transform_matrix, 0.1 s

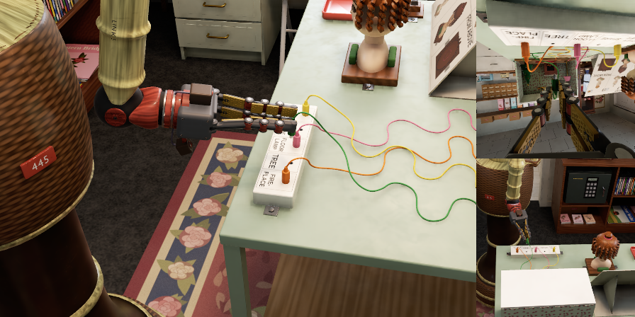R 420 329 124, 76 62 -20, -63 78 1, 12. Camera 905 -325 723, -52 57 -64, 77 63 -7
matrix: -0.164 -0.626 0.763 0.420 -0.113 0.780 0.616 0.329 -0.980 0.014 -0.198 0.124; gripper: 0.012

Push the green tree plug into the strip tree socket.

matrix: -0.149 -0.626 0.766 0.419 -0.103 0.780 0.618 0.329 -0.983 0.014 -0.181 0.117; gripper: 0.000
